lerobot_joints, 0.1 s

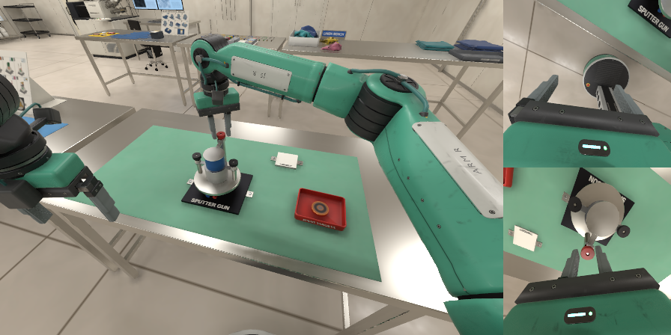R joints 101 3 -87 66 -81 98 -136, 643 74 181, -1 0 -100, -34 94 0, 32. L joints 106 72 -76 138 116 -105 70, 347 299 207, 0 0 -100, 0 -100 0, 110. Torso joints 547. Camera 138 -1 502, 74 -2 -68, -3 -100 0
{"right_j1.pos": 100.8, "right_j2.pos": 2.7, "right_j3.pos": -87.2, "right_j4.pos": 66.0, "right_j5.pos": -80.9, "right_j6.pos": 97.6, "right_j7.pos": -135.8, "right_grip.pos": 29, "left_j1.pos": 106.4, "left_j2.pos": 72.0, "left_j3.pos": -76.0, "left_j4.pos": 137.9, "left_j5.pos": 116.0, "left_j6.pos": -105.4, "left_j7.pos": 70.1, "left_grip.pos": 100, "t1.pos": 547.4}

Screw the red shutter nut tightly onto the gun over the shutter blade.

{"right_j1.pos": 100.8, "right_j2.pos": 2.7, "right_j3.pos": -87.2, "right_j4.pos": 66.0, "right_j5.pos": -80.9, "right_j6.pos": 97.6, "right_j7.pos": -135.8, "right_grip.pos": 0, "left_j1.pos": 106.4, "left_j2.pos": 72.0, "left_j3.pos": -76.0, "left_j4.pos": 137.9, "left_j5.pos": 115.9, "left_j6.pos": -105.4, "left_j7.pos": 70.1, "left_grip.pos": 100, "t1.pos": 547.5}
